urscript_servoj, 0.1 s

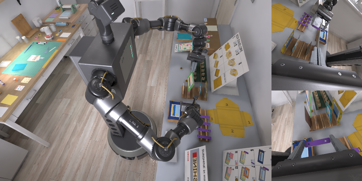R joints 59 26 -79 89 -45 3 -131, 513 1 99, -1 76 -65, 100 2 1, 85. L joints 62 49 -64 86 -70 30 -132, 517 226 191, -11 -79 -60, -96 -7 28, 2. Torso joints 808. Base. Camera 397 -610 1018, -24 57 -79, 96 24 -12
servoj([1.0294, 0.4622, -1.3796, 1.5549, -0.7860, 0.0567, -2.2935]) # right
rq_move(58) # right
servoj([1.0849, 0.8518, -1.1090, 1.4974, -1.2234, 0.5287, -2.2959]) # left
rq_move(251) # left
set_torso([0.808])
set_base([0.000, 0.000, 0.0000])

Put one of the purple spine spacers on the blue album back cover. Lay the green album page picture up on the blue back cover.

servoj([0.9514, 0.5279, -1.3776, 1.7533, -0.7485, -0.0598, -2.2471]) # right
rq_move(69) # right
servoj([1.0486, 0.8587, -1.1381, 1.5012, -1.2383, 0.6412, -2.1141]) # left
rq_move(255) # left
set_base([0.000, 0.000, 0.0001])
